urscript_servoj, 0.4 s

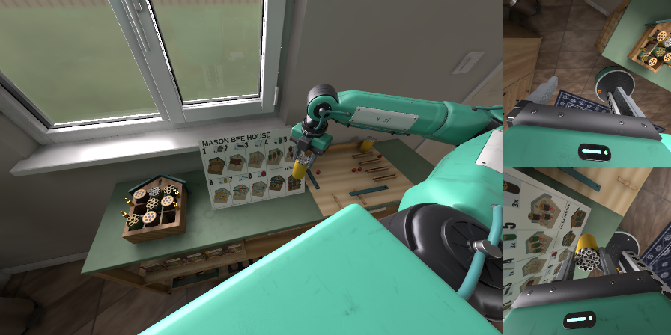R joints 100 84 -95 132 -86 93 -61, 393 -385 245, 0 0 -100, -95 -32 0, 44. L joints -13 119 22 97 119 -94 17, 492 506 443, 0 0 -100, 0 -100 0, 110. Torso joints 648. Base. Head -28 48. Camera 123 -38 657, 59 -32 -74, -48 -88 0
servoj([1.7440, 1.4728, -1.6647, 2.3109, -1.5086, 1.6158, -1.0586]) # right
rq_move(153) # right
servoj([-0.2186, 2.0725, 0.3922, 1.6972, 2.0742, -1.6372, 0.2988]) # left
rq_move(0) # left
set_torso([0.648])
set_base([0.000, 0.000, 0.0000])
set_head([-0.4967, 0.8346])

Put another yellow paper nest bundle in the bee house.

servoj([1.7505, 1.1666, -1.6856, 2.2810, -1.4861, 1.5588, -0.8292]) # right
rq_move(164) # right
servoj([-0.2156, 2.0717, 0.3923, 1.6975, 2.0750, -1.6394, 0.2989]) # left
set_base([0.000, 0.000, 0.0003])
